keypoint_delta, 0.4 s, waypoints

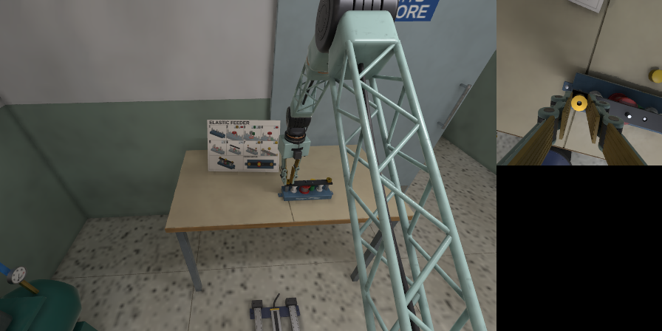R 200 754 822, 0 100 0, 98 0 21, 26. Camera 1670, 0 63 78, 100 0 0

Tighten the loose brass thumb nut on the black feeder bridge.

R500500500487500497512500503
